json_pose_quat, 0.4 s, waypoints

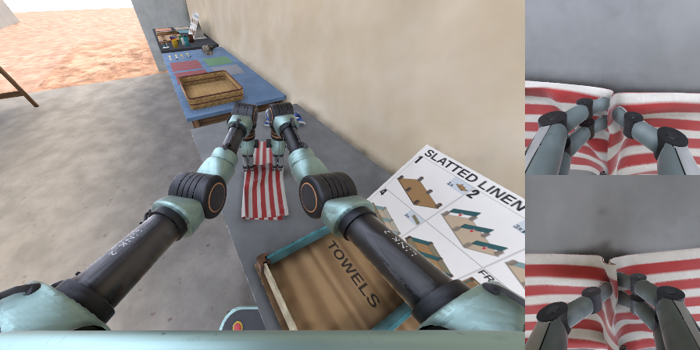R 657 -60 48, -3 0 -100, -100 0 3, 0, tips 0 -8 143, 12 8 144, -12 8 144. L 656 56 47, -3 0 -100, 100 1 -3, 0, tips 0 8 143, 12 -10 145, -12 -9 145. Base. Head 0 48. Camera 131 0 577, 67 0 -74, 0 -100 0
{"right": {"position": [0.657, -0.060, 0.048], "rotation": [0.012, 0.706, -0.708, -0.012], "gripper": 0.000, "thumb": [0.000, -0.008, 0.143], "index": [0.012, 0.008, 0.144], "middle": [-0.012, 0.008, 0.144]}, "left": {"position": [0.656, 0.056, 0.047], "rotation": [0.012, -0.703, -0.711, 0.012], "gripper": 0.000, "thumb": [0.000, 0.008, 0.143], "index": [0.012, -0.010, 0.145], "middle": [-0.012, -0.009, 0.145]}, "base": [0.000, 0.000, 0.000], "head": [-0.001, 0.838]}

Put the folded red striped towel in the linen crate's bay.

{"right": {"position": [0.656, -0.060, 0.159], "thumb": [0.000, 0.015, 0.129], "index": [0.012, -0.010, 0.136], "middle": [-0.012, -0.010, 0.136]}, "left": {"position": [0.655, 0.055, 0.159], "thumb": [0.000, -0.015, 0.129], "index": [0.012, 0.009, 0.136], "middle": [-0.012, 0.011, 0.136]}}
